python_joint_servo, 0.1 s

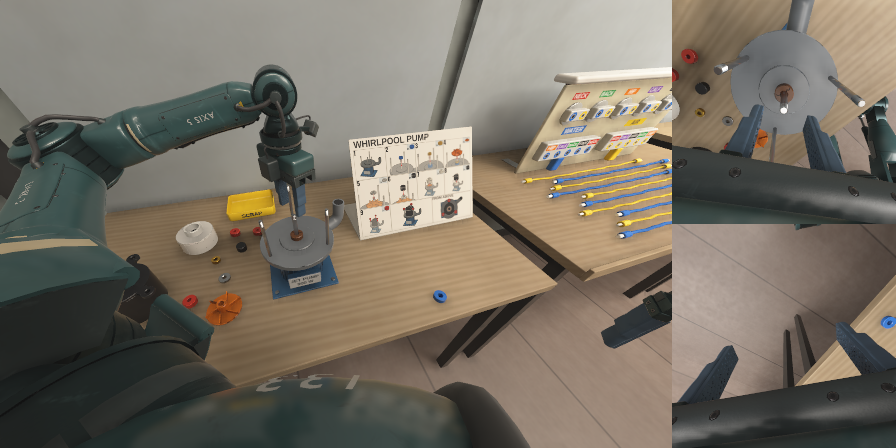R joints -28 132 25 119 -60 66 -138, 383 -279 206, 0 0 -100, 0 100 0, 110. L joints 97 67 -81 114 -81 103 33, 394 305 227, 0 1 -100, -27 -96 -1, 46. Torso joints 331. Base. Head 29 41. Camera 103 40 507, 66 36 -66, 48 -88 0
right.servo_j([-0.482, 2.309, 0.442, 2.081, -1.051, 1.146, -2.404])
right.gripper.move(0.110)
left.servo_j([1.684, 1.177, -1.408, 1.998, -1.420, 1.803, 0.572])
left.gripper.move(0.046)
torso.move(0.331)
base.move(0.000, 0.000, 0.000)
head.move(0.498, 0.720)

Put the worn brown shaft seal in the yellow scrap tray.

left.servo_j([1.671, 1.182, -1.413, 2.002, -1.432, 1.787, 0.568])
